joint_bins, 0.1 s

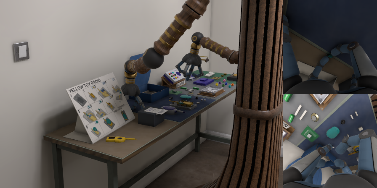R joints -32 -14 43 120 15 -98 -101, 489 -342 139, 20 7 -98, -9 99 5, 14, tips 0 0 179, 35 0 132, 0 34 132, -34 0 132. L joints 26 37 -80 67 33 -80 124, 664 105 1, 2 9 -100, -15 -98 -9, 19, tips 0 19 162, 145 0 158, 0 -20 163, -146 0 157. Torso joints 564. Base. Camera -669 1949 783, 53 -80 -28, -83 -56 -1

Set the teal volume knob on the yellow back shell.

128 128 128 128 128 128 128 19 128 128 128 128 128 128 128 128 128 128 128 128 124 129 128 126 125 125 133 29 128 129 129 128 128 128 128 128 128 128 128 128 128 128 128 128
